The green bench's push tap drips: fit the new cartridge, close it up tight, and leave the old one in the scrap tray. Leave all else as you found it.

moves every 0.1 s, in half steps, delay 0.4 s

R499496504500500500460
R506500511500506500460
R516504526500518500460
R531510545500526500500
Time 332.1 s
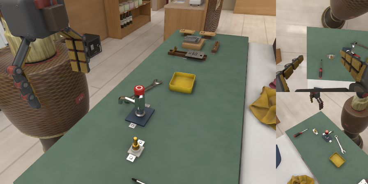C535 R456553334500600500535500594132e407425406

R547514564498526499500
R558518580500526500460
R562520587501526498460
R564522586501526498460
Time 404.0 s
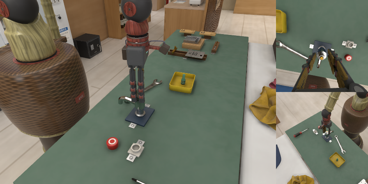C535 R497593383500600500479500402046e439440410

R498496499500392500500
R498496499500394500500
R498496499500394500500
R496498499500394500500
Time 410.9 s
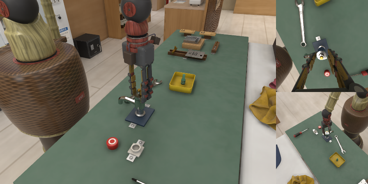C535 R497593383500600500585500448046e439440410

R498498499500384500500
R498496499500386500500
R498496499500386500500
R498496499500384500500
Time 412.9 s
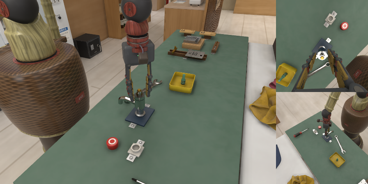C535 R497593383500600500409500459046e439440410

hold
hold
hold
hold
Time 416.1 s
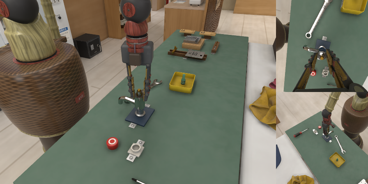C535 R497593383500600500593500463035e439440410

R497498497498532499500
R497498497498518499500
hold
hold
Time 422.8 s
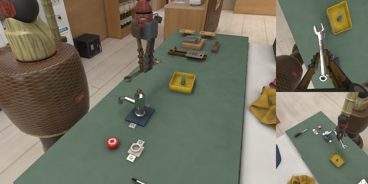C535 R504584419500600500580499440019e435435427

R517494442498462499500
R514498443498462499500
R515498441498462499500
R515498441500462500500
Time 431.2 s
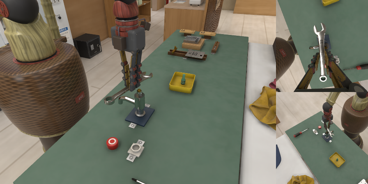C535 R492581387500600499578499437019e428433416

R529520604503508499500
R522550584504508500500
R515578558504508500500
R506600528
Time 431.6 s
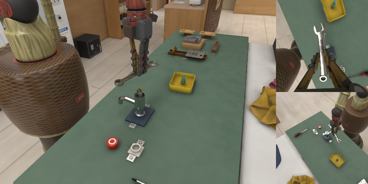C535 R499581410500600498574499433019e430433425

R501604509
R498592499
R496572499
R496548499
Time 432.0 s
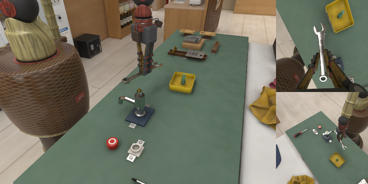C535 R503593423499600499571500429019e439438428

R496530499499500497517
R499516497
R496508499
hold
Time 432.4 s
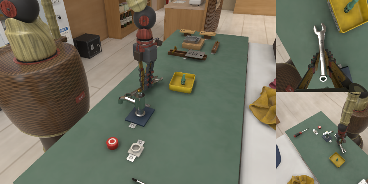C535 R503612423499600500571501429019e453450428

hold
R498498499
hold
hold
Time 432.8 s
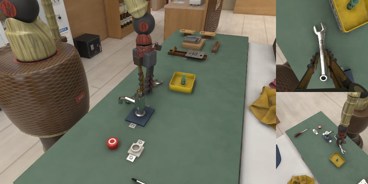C535 R503615423500600500571500429030e455452428

hold
R496484499
R496468499
R498450499
R496438499500500500518
R498420499
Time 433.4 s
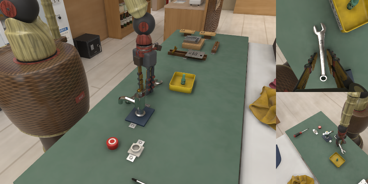C535 R503615423500600500571500429036e454451428

R497406497
R494398487
R488402471
R478422443
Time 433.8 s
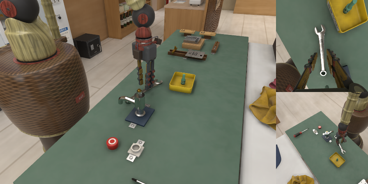C535 R503605423500600500571499429036e446444428

R468448418
R464472401
R462488396
R460498396
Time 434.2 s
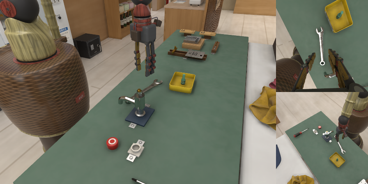C535 R502587421501600499571499429054e436436428

R459498397
R458498397
R458498395
R458500395
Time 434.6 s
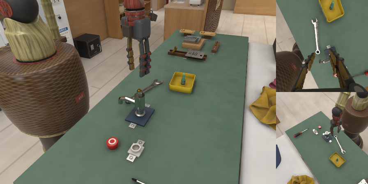C535 R495580403501600500571500429054e428432422

R460500396
R460502396
R460508396
R464526403
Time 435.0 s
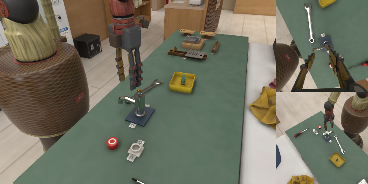C535 R486580379501600501571500429054e424432412

R466550417
R477574445
R486588471
R495582491
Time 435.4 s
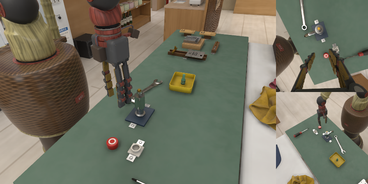C535 R478581358501600501571500429054e424435402

R498564499
R497542503
R497526503
R497514501
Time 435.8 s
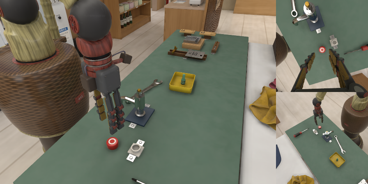C535 R474597348500600501571500429054e431444391

R499506502
R500500500
R500498500500500500500
hold
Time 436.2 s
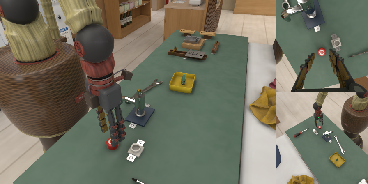C535 R474605348500600500571500429054e434448388

hold
hold
R499496504
hold
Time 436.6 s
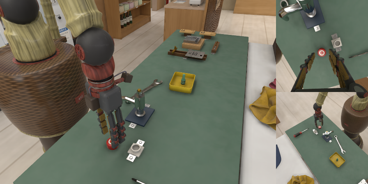C535 R474606348500600500571500429054e434448388

R499496504
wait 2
R499510502
R499524502
R499534504
R497534503500500500470
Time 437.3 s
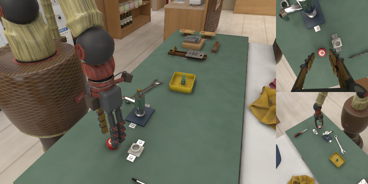C535 R474606348500600500571500429054e434448388

R497524503
R497510501
R499500502
hold
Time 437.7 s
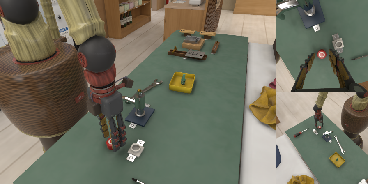C535 R474612349500600500571500429054e436451386

hold
hold
R499484502
R499470502
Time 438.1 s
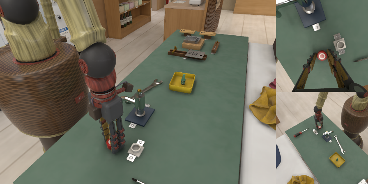C535 R474615349500600500571500429037e438453385

R499452502
R497440503
R497420501
R499404502
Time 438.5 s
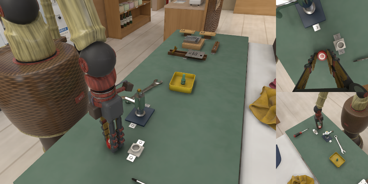C535 R474612348500600500571500429036e437451386

R504392510
R512394524
R530410549
R544434572
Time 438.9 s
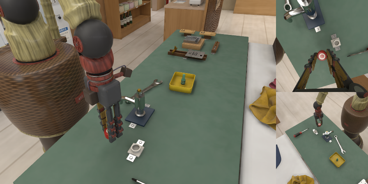C535 R474597349501600500571499429036e430442393

R555462589
R559484595
R560496597
R558502592
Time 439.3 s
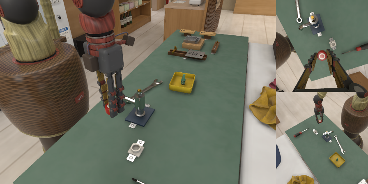C535 R480579357500600499571499429036e424433404

R545510574
R530520553
R515524528
R504524510
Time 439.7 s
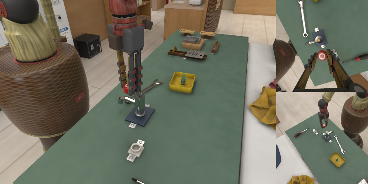C535 R492577376499600499571500429036e428433412

R500516500
R498508499
R498502499
hold
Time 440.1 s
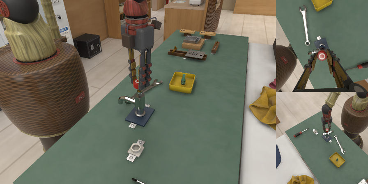C535 R497582383500600500571500429036e432435413

hold
hold
hold
hold
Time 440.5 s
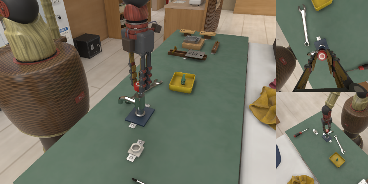C535 R497583383500600500571500429036e433436413

R496498499
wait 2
R496496499
hold
R498498499500502500500
R498502499500516500500
R498504499500530500500
R498506499500538500500
R498506499500538500500
R498506499498538499500
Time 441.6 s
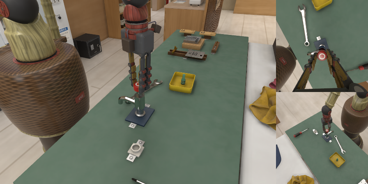C535 R497584383500600500570500428036e433436412

R498502499498538499500
R498502499501538498500
R498504499501536498500
R496500499500524500500
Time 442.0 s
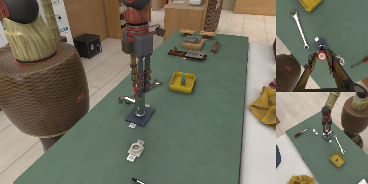C535 R497586383499600500548500412036e435437412

hold
R498496499
hold
hold
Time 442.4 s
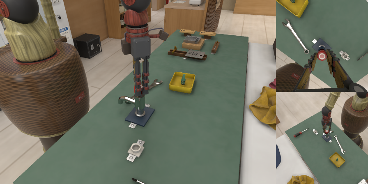C535 R497587383500600500524500403036e435437412

R498502499
R498508499
R498512499
R496518499
R496522499
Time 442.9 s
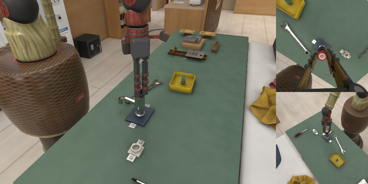C535 R497587383500600500522500403036e435437412

R496526499
R499528497
R499530497
hold
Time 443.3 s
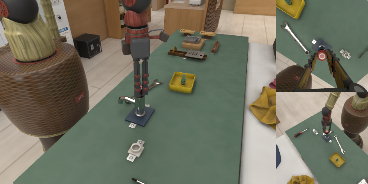C535 R497587383500600500523500403036e436438411

hold
hold
R496516499
R496506499
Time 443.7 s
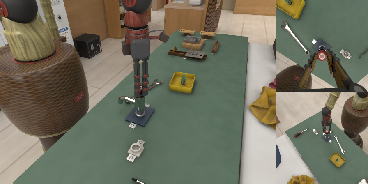C535 R497587383500600500523500403036e437438411

R496500499
R496496499
R499494497
R499492497
hold
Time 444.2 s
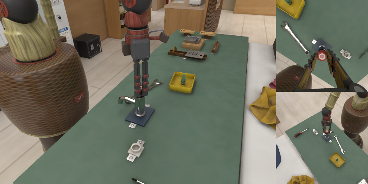C535 R497588383499600500523500403036e436438411

hold
R499494497498500499520
R499496497
hold
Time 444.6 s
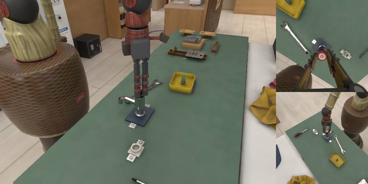C535 R497588383499600500523500403036e436438411

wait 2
R496496500
R496486500
R496472500
R498452499
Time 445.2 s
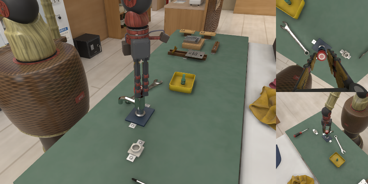C535 R497587383500600500523500403048e436438412

R496436500
R480418507
R461410517
R438424527
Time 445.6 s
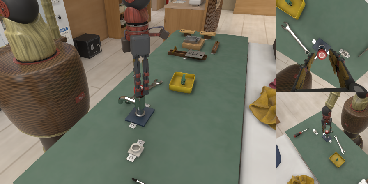C535 R497583383500600499523499403056e432435413

R430444530502500501500
R438466525
R458480518
R479492509
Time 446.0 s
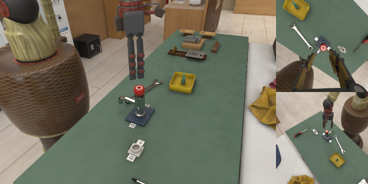C535 R490566386500600499523499403056e418427420

R493496501
hold
hold
hold
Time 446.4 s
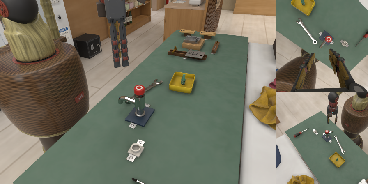C535 R481561390500600500523499403056e408424424

hold
hold
hold
hold
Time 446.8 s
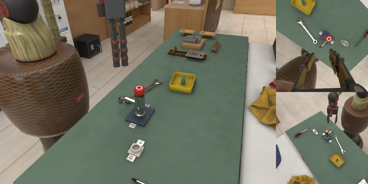C535 R481561390500600500523500403056e408424424

hold
hold
hold
hold
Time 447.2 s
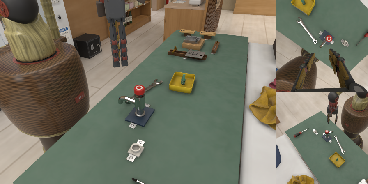C535 R481561390500600500523500403056e408424424

hold
hold
hold
hold
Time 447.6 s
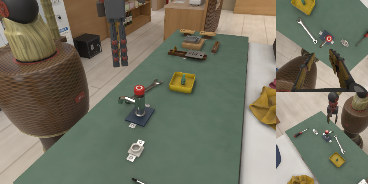C535 R481561390500600500523500403056e408424424

done
